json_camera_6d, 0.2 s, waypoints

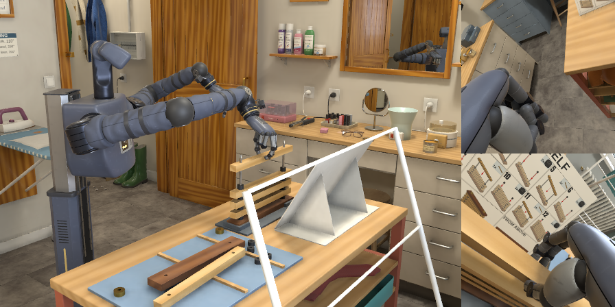R 115 4 1743, -8 99 15, 78 16 -60, 22, tips 15 28 124, 23 65 125, 6 65 125, -10 43 56, -22 42 51. L -30 -171 2209, 3 97 25, -99 -2 17, 0, tips 21 -44 80, 17 -47 124, 6 -44 74, -10 -40 66, -22 -39 60. Base. Camera 687, 0 -97 -26
{"right": {"position": [0.115, 0.004, 1.743], "rotation": [0.620, -0.066, 0.782, 0.780, 0.159, -0.605], "gripper": 0.022, "thumb": [0.015, 0.028, 0.124], "index": [0.023, 0.065, 0.125], "middle": [0.006, 0.065, 0.125], "ring": [-0.010, 0.043, 0.056], "little": [-0.022, 0.042, 0.051]}, "left": {"position": [-0.030, -0.171, 2.209], "rotation": [-0.167, 0.256, -0.952, -0.986, -0.016, 0.169], "gripper": 0.000, "thumb": [0.021, -0.044, 0.080], "index": [0.017, -0.047, 0.124], "middle": [0.006, -0.044, 0.074], "ring": [-0.010, -0.040, 0.066], "little": [-0.022, -0.039, 0.060]}, "base": [0.000, 0.000, 0.000]}

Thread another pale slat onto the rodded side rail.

{"right": {"position": [0.115, 0.011, 1.745], "rotation": [0.620, -0.066, 0.782, 0.780, 0.159, -0.605], "gripper": 0.007, "thumb": [0.017, 0.055, 0.114], "index": [0.022, 0.051, 0.120], "middle": [0.006, 0.054, 0.120], "ring": [-0.011, 0.043, 0.056], "little": [-0.022, 0.042, 0.051]}, "left": {"position": [-0.030, -0.171, 2.209], "rotation": [-0.167, 0.256, -0.952, -0.986, -0.015, 0.169], "gripper": 0.000, "thumb": [0.021, -0.044, 0.080], "index": [0.017, -0.049, 0.125], "middle": [0.006, -0.043, 0.075], "ring": [-0.010, -0.040, 0.066], "little": [-0.022, -0.039, 0.060]}, "base": [0.000, 0.000, 0.000]}
